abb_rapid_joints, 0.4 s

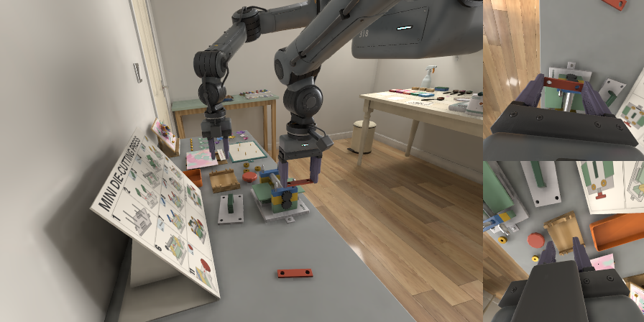R joints 88 22 -113 79 -66 3 70, 534 -148 131, 0 0 -100, 98 -21 0, 36. L joints 88 23 -116 114 -66 -12 85, 359 93 129, 0 0 -100, 100 -7 0, 73. Torso joints 595. Base. Camera 606 572 439, -18 -89 -42, -97 23 -7
T_ROB_R: MoveAbsJ [87.7,22.0,-113.3,78.9,-65.9,2.7,69.8], vmax, fine, tool0;
T_ROB_R: g_MoveTo 36.3;
T_ROB_L: MoveAbsJ [88.2,23.1,-115.9,113.8,-65.7,-11.8,84.7], vmax, fine, tool0;
T_ROB_L: g_MoveTo 73.2;
Set_torso [594.8];
Set_base [0.0,0.0,0.0];

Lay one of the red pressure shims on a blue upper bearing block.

T_ROB_R: MoveAbsJ [88.0,22.1,-113.2,79.2,-66.1,2.8,69.9], vmax, fine, tool0;
T_ROB_L: MoveAbsJ [89.1,7.5,-110.5,102.5,-69.9,-5.3,93.3], vmax, fine, tool0;
T_ROB_L: g_MoveTo 61.7;
Set_torso [592.4];
